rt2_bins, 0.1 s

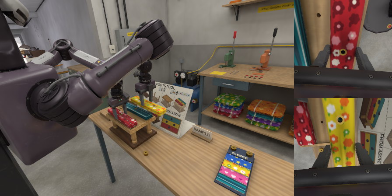R 520 -163 232, 1 5 -100, 97 -26 -1, 55. L 433 -22 158, 1 4 -100, -96 27 0, 55. Base. Camera -83 -604 589, 74 54 -41, 55 -83 -10

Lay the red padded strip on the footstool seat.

0 128 128 128 128 128 128 158 127 126 128 128 128 128 158 128 128 128
